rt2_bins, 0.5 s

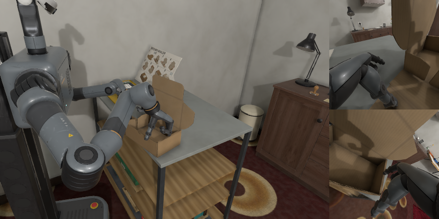R 487 -147 923, -11 -13 -98, 96 26 -14, 69, tips 17 -13 122, 29 102 124, 6 44 75, -13 40 67. L 453 189 840, 11 -54 -84, -99 -8 -8, 71, tips 18 13 121, 29 -106 123, 6 -44 75, -13 -41 67. Base. Camera 306 -894 1447, 23 86 -46, 97 -23 5

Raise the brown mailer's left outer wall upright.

0 128 128 128 128 128 128 85 128 128 128 128 128 128 128 128 128 128 128 128 128 128 128 128 128 128 108 127 128 127 128 128 128 128 128 128 128 128 128 128 128 128
